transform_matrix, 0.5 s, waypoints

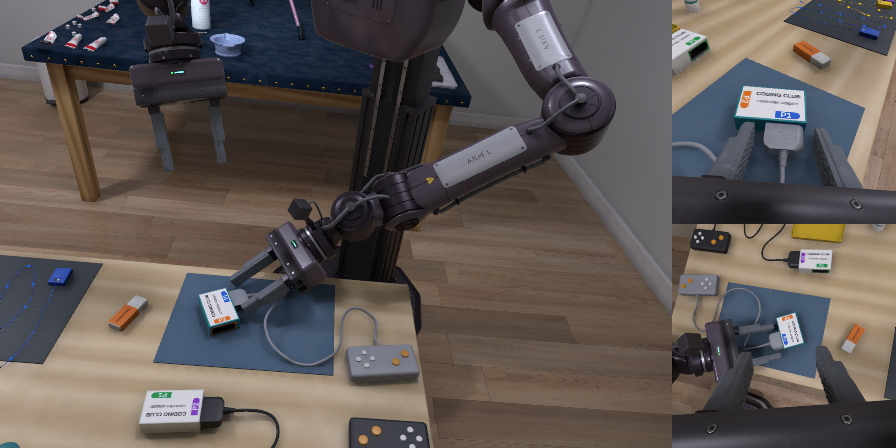R 614 87 243, 21 44 -88, 80 -59 -11, 56. L 594 157 27, 78 -38 -50, -45 -89 0, 53. Camera 963 543 570, -67 -43 -60, -60 79 11
right matrix: 0.566 0.798 0.206 0.614 0.677 -0.593 0.437 0.087 0.471 -0.108 -0.875 0.243; gripper: 0.056
left matrix: 0.446 -0.446 0.776 0.594 -0.226 -0.895 -0.385 0.157 0.866 -0.003 -0.500 0.027; gripper: 0.053

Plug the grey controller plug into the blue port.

right matrix: 0.565 0.799 0.207 0.614 0.677 -0.592 0.438 0.088 0.472 -0.107 -0.875 0.243
left matrix: 0.445 -0.445 0.777 0.562 -0.225 -0.895 -0.385 0.172 0.867 -0.004 -0.499 0.093
